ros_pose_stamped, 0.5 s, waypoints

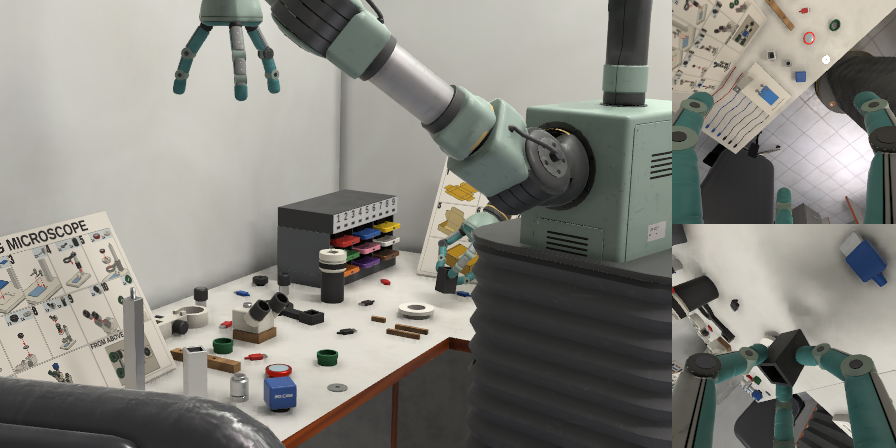R 577 -299 71, 19 66 -72, -93 -11 -35, 32, tips 0 -26 146, 19 11 145, -21 12 146. L 427 419 506, -1 0 -100, 0 -100 0, 142, tips 0 82 147, 71 -41 147, -71 -41 147. Base. Camera -799 1419 638, 69 -69 -21, -70 -71 2
right_pose: {position: {x: 0.5773, y: -0.2991, z: 0.0709}, orientation: {x: -0.731, y: 0.573, z: 0.138, w: 0.345}}
right_gripper: {position: 0.0322}
right_thumb: {thumb_x: 0.0000, thumb_y: -0.0264, thumb_z: 0.1460}
right_index: {index_x: 0.0190, index_y: 0.0112, index_z: 0.1447}
right_middle: {middle_x: -0.0206, middle_y: 0.0120, middle_z: 0.1461}
left_pose: {position: {x: 0.4266, y: 0.4192, z: 0.5057}, orientation: {x: -1.000, y: 0.000, z: 0.005, w: 0.002}}
left_gripper: {position: 0.1421}
left_thumb: {thumb_x: 0.0000, thumb_y: 0.0820, thumb_z: 0.1466}
left_index: {index_x: 0.0711, index_y: -0.0411, index_z: 0.1465}
left_middle: {middle_x: -0.0711, middle_y: -0.0410, middle_z: 0.1465}
base: {forward: 0.0000, left: 0.0000, turn_left: 0.000}

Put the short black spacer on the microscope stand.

right_pose: {position: {x: 0.5698, y: -0.2355, z: 0.1809}, orientation: {x: -0.660, y: 0.665, z: 0.063, w: 0.342}}
right_gripper: {position: 0.0175}
right_thumb: {thumb_x: 0.0000, thumb_y: -0.0214, thumb_z: 0.1445}
right_index: {index_x: 0.0200, index_y: 0.0112, index_z: 0.1457}
right_middle: {middle_x: -0.0167, middle_y: 0.0059, middle_z: 0.1436}
left_pose: {position: {x: 0.4262, y: 0.4196, z: 0.5059}, orientation: {x: -1.000, y: 0.000, z: 0.001, w: 0.000}}
base: {forward: 0.0000, left: -0.0002, turn_left: -0.001}
